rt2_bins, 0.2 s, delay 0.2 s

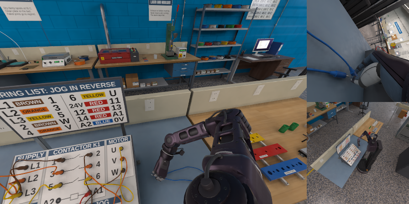R 286 -254 31, 29 24 -93, -59 81 2, 2, tips 14 29 104, 13 49 105, 5 38 53, -8 36 47, -18 35 43. Base. Head -43 35. Camera 114 -64 670, 60 -56 -58, -69 -73 0

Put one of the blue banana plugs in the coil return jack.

0 139 131 127 128 127 100 255 128 128 128 128 128 128 128 128 128 128 128 128 128 128 128 128 128 128 128 128
